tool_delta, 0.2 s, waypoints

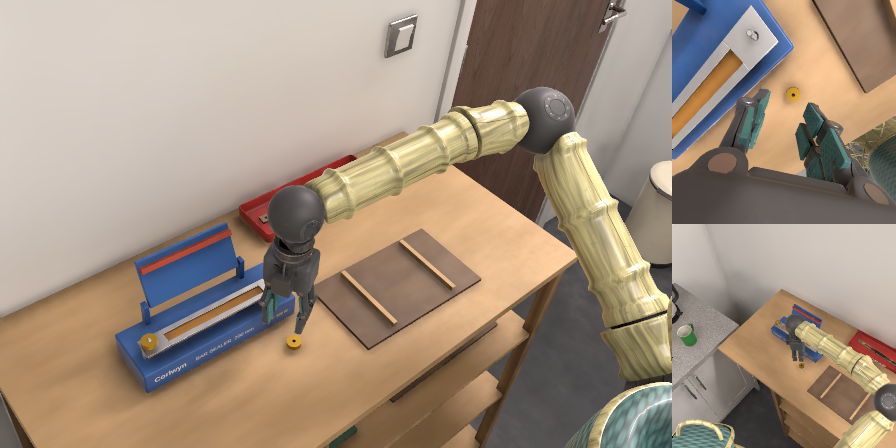R 4 952 792, -1 100 0, 95 1 -31, 46. Base. Camera 1054, 6 68 73, 100 -9 0

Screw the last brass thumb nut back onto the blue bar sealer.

R506508527500500451500 B500500500
